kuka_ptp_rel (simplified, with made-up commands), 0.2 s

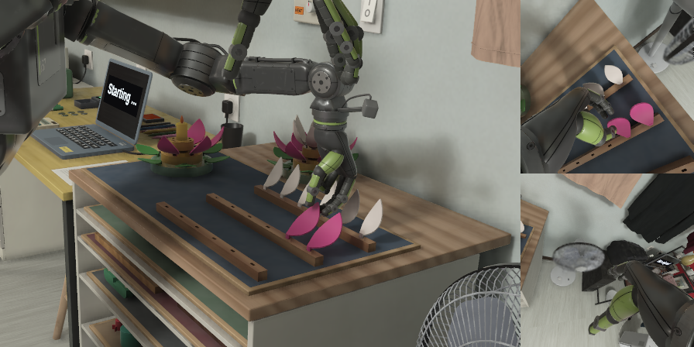R joints 79 79 -43 114 -98 93 -149, 422 -380 386, 0 -1 -100, 100 0 0, 96, tips 15 -12 123, 21 106 124, 4 106 125, -13 107 122, -28 104 102. L joints 63 14 -62 63 56 -94 71, 543 73 79, -50 -29 -82, -71 -40 57, 20, tips 15 -29 124, 24 -65 125, 6 -64 125, -10 -40 66, -22 -39 59. Torso joints 456. Base. Camera 334 -1085 493, 9 95 -29, 100 -8 4

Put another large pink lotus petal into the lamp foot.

L: PTP_REL {A1 -1.49, A2 0.04, A3 -0.35, A4 1.00, A5 -0.75, A6 0.82, A7 0.92}
L: GRIP(20.0)
